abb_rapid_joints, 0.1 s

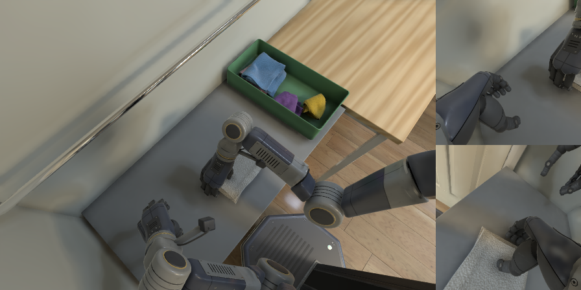R joints -46 37 43 74 11 -102 -78, 444 36 19, -9 -5 -99, -3 100 -5, 49, tips 15 15 124, 21 79 125, 4 79 125, -12 80 122, -27 81 110. L joints -21 24 40 115 7 -104 -25, 461 215 130, -2 -10 -99, -98 18 0, 56, tips 14 -12 124, 21 -82 125, 4 -82 125, -13 -83 122, -28 -85 110. Torso joints 559. Camera 315 171 775, 28 -28 -92, -74 -67 -3
T_ROB_R: MoveAbsJ [-45.7,37.2,42.7,73.7,10.8,-102.4,-78.5], vmax, fine, tool0;
T_ROB_R: g_MoveTo 48.9;
T_ROB_R: Set_thumb [15.1,15.0,124.5];
T_ROB_R: Set_index [20.7,79.0,125.2];
T_ROB_R: Set_middle [3.6,78.9,125.5];
T_ROB_R: Set_ring [-12.3,79.8,121.7];
T_ROB_R: Set_little [-27.2,81.1,109.6];
T_ROB_L: MoveAbsJ [-21.4,24.3,40.0,115.2,6.9,-103.7,-24.9], vmax, fine, tool0;
T_ROB_L: g_MoveTo 55.6;
T_ROB_L: Set_thumb [14.5,-11.7,124.1];
T_ROB_L: Set_index [21.0,-82.2,125.4];
T_ROB_L: Set_middle [3.8,-82.3,125.0];
T_ROB_L: Set_ring [-12.7,-82.7,121.5];
T_ROB_L: Set_little [-27.9,-85.2,109.7];
Set_torso [559.1];

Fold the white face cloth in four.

T_ROB_R: MoveAbsJ [-45.6,36.8,42.7,73.2,11.0,-101.6,-78.7], vmax, fine, tool0;
T_ROB_R: g_MoveTo 48.6;
T_ROB_R: Set_thumb [14.8,14.4,124.5];
T_ROB_R: Set_index [20.7,78.8,125.2];
T_ROB_R: Set_middle [3.6,78.8,125.5];
T_ROB_R: Set_ring [-12.3,79.5,121.7];
T_ROB_R: Set_little [-27.3,81.0,109.6];
T_ROB_L: MoveAbsJ [-21.4,24.3,40.0,115.1,6.8,-103.7,-24.9], vmax, fine, tool0;
T_ROB_L: g_MoveTo 55.9;
T_ROB_L: Set_thumb [14.6,-11.4,124.1];
T_ROB_L: Set_index [21.0,-82.4,125.4];
T_ROB_L: Set_middle [3.9,-82.5,125.1];
T_ROB_L: Set_ring [-12.6,-82.9,121.6];
T_ROB_L: Set_little [-27.8,-85.1,109.7];
